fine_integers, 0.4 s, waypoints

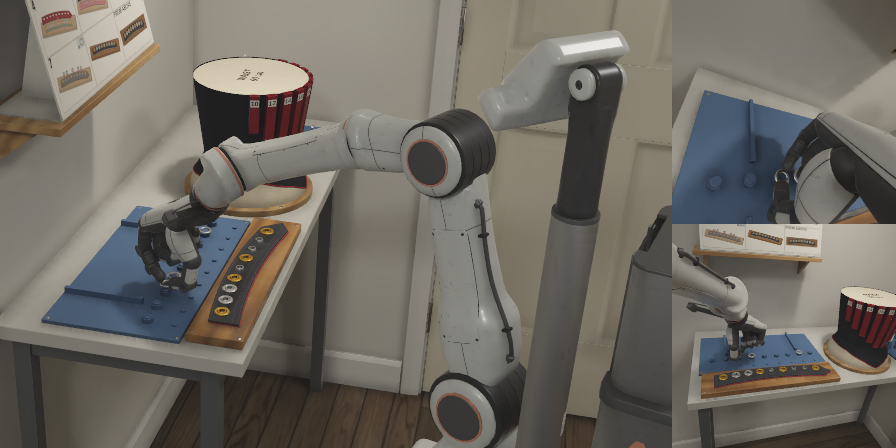R 679 -124 16, 0 0 -100, 96 -27 0, 5, tips 25 46 154, 25 84 156, 9 61 99, -14 57 88, -30 56 80. Base. Camera -259 1199 955, 38 -81 -45, -89 -45 6
67896,-12395,1570,-25022,-18918,21,524,2472,4629,15449,2547,8421,15649,931,6146,9881,-1403,5744,8797,-2998,5647,7951,0,0,0

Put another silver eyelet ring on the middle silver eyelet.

64016,-18608,2424,-25021,-18913,16,0,2475,5230,15246,2670,7834,15433,934,6131,9169,-1403,5907,8147,-2933,5763,7538,1,-10,1
